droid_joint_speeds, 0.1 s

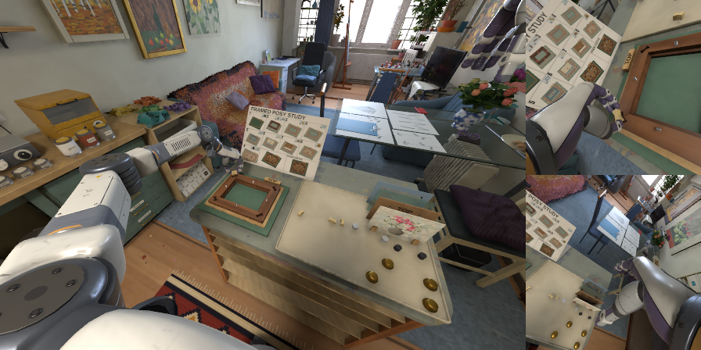R joints 126 30 -81 74 -93 97 -137, 591 -161 543, 0 0 -100, 100 0 0, 96, tips 15 -12 123, 21 106 124, 4 106 125, -13 107 122, -28 104 102. L joints 70 56 -76 59 112 -56 -54, 645 424 72, 0 -1 -100, -72 70 0, 21, tips 15 -28 124, 24 -64 125, 6 -64 125, -10 -43 56, -22 -42 51. Torso joints 720. Base. Head 25 41. Camera 127 35 600, 68 32 -66, 42 -91 0

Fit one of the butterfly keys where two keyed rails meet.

[0.00, 0.00, 0.00, 0.00, 0.00, 0.00, 0.00, 0.00, 0.000, 0.000, 0.000, 0.000, 0.000, 0.000, 0.000, 0.000, 0.000, 0.000, 0.000, 0.000, 0.000, 0.000, 0.000, 0.00, 0.00, 0.00, 0.00, 0.00, 0.00, 0.00, 0.94, 0.000, 0.000, 0.000, 0.000, 0.000, 0.000, 0.000, 0.000, 0.000, 0.000, 0.000, 0.000, 0.000, 0.000, 0.000, 0.000, 0.000, 0.000, 0.00, 0.00, 0.00]
